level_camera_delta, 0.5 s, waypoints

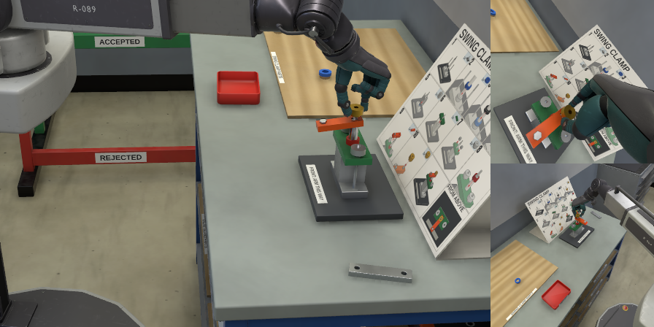R 220 623 1285, 0 100 -1, 86 0 50, 5, tips 15 28 122, 15 64 122, 7 32 72, -8 29 66, -16 31 57. Camera 1661, 1 50 86, 100 -3 0

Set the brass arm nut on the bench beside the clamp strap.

R499491500500500500495t501516495i502486497m500500499r500500497l501500501
